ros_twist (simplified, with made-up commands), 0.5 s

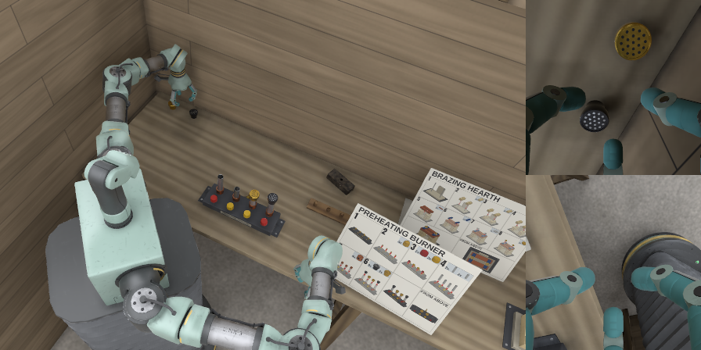R 515 -219 991, -1 0 -100, -100 1 1, 36, tips 0 -26 146, 23 13 146, -23 13 147. L 349 739 940, 7 6 -100, -16 99 5, 53, tips 0 34 147, 30 -17 147, -30 -17 146. Base. Camera 97 -568 2232, 28 51 -81, 93 -35 10

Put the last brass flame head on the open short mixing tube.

right_twist: {linear: {x: 0.000, y: 0.000, z: 0.000}, angular: {x: 0.00, y: 0.00, z: 0.00}}
right_gripper: {position: 0.036}
right_thumb: {thumb_x: 0.000, thumb_y: 0.000, thumb_z: 0.000}
right_index: {index_x: 0.000, index_y: 0.000, index_z: 0.000}
right_middle: {middle_x: 0.000, middle_y: 0.000, middle_z: 0.000}
left_twist: {linear: {x: -0.058, y: 0.049, z: -0.023}, angular: {x: 0.00, y: -0.02, z: 0.11}}
left_gripper: {position: 0.053}
left_thumb: {thumb_x: 0.000, thumb_y: 0.000, thumb_z: 0.000}
left_index: {index_x: 0.000, index_y: 0.000, index_z: 0.000}
left_middle: {middle_x: 0.000, middle_y: 0.000, middle_z: 0.000}
cmd_vel: {linear: {x: 0.000, y: 0.000}, angular: {z: 0.000}}
